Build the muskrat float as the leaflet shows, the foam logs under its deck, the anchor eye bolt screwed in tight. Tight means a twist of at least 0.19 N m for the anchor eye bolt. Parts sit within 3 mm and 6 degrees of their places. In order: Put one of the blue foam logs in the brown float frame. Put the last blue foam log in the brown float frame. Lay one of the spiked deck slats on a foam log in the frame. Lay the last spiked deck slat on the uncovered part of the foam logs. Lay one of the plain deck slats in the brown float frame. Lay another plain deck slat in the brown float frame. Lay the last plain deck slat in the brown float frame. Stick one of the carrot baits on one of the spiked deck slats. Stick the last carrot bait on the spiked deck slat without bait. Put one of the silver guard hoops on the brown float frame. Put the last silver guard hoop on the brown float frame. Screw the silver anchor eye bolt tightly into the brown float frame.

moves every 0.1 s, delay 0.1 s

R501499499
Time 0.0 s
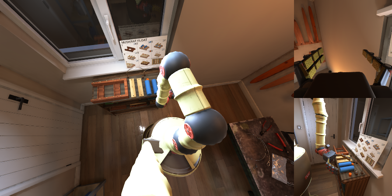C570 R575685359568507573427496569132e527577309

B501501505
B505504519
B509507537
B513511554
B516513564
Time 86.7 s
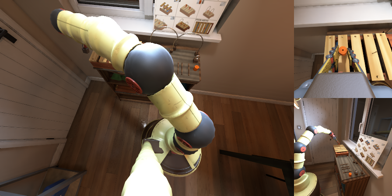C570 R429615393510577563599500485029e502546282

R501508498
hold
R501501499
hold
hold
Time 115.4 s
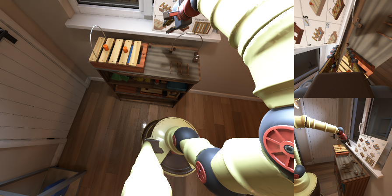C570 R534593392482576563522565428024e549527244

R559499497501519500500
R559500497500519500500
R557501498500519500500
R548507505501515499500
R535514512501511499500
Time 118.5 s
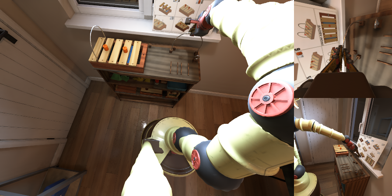C570 R574608402509575566490567426004e551529256

R500464496
R500446494
R499444493
R490445494500496500500
R479453494500491500500
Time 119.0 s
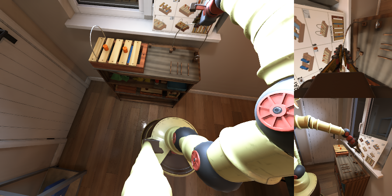C570 R574591400509574566490567426004e550527252

R467471494500485500500
R458487494499481500500
R454498495499479500500
R453499495499478500500
R454500495499478500500
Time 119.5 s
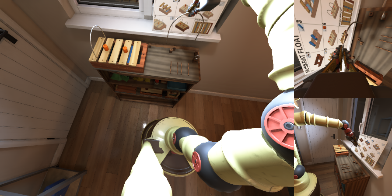C570 R554578398491575565512566426004e549526248

R454499494499479500500
R454500494499479500500
R453500494499478500500
R454499494499478500500
R454499494499478500500
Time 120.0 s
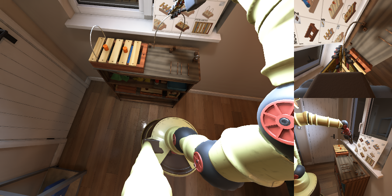C570 R533578396472577557537564433004e549526251

R454499494499479500500
R453500494499479500500
R454500493499479500500
R454500493499478500500
R454499493499478500500
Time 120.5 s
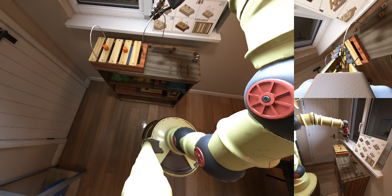C570 R510579393455579542560562449004e548526259

R454499494499479500500
R454499494499479500500
R454500493499479501500
R454500493499479501500
R458502494499480500500
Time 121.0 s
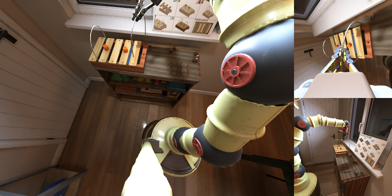C570 R484579390443580520576560475004e542530275

R469511495499485500500
R483520497500491501500
R495516497
R501505498
hold
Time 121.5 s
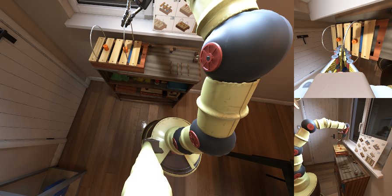C570 R473585389440580508579560490004e540532280

hold
hold
hold
hold
hold
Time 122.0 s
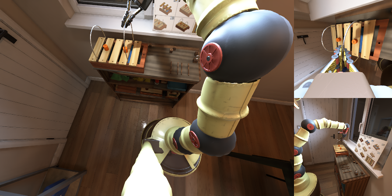C570 R473585389441580508579560489004e539532281

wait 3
R501505498500500501500
R501511497500500503500
R501515497
R502512498
R501506498
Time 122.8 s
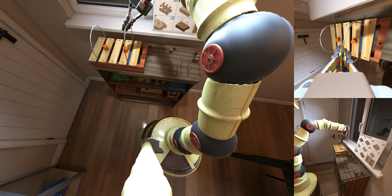C570 R473590388438578508578562489004e540532280

R501501499
hold
hold
hold
R501506499
R501513499
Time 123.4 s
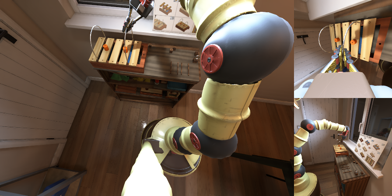C570 R473592389439579508578562489004e540533281

R501514498500497500500
R502508499500495500500
R502505499500496500500
R501504499
R501501498
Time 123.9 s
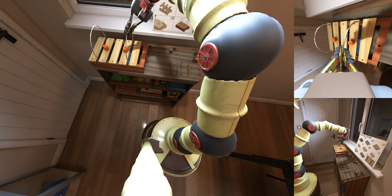C570 R473598389438579505578562492004e539534283

R501499498
hold
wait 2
R501498499500499500520
hold
hold
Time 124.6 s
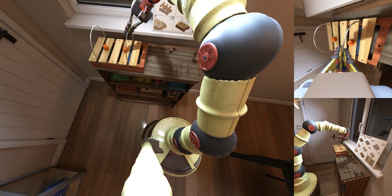C570 R473598389438579505578562493005e539534283

hold
hold
hold
hold
hold
R516487498501498500510
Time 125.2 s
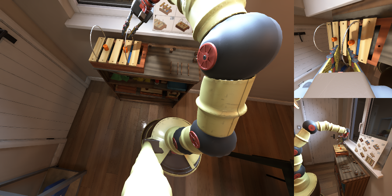C570 R473598389438579505578562493026e539534283

R532478497502496499500
R546483497504491496500
R549499496505485494500
R550511498505482493500
R550514499505481493500
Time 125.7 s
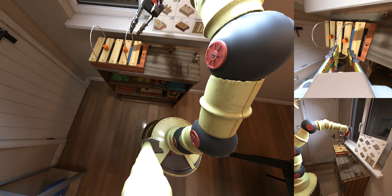C570 R490594388442582500581557509036e544534284

R551513498506481492500
R552513497506481492500
R552512496506482492500
R551513497506482492500
R551513498506481492500
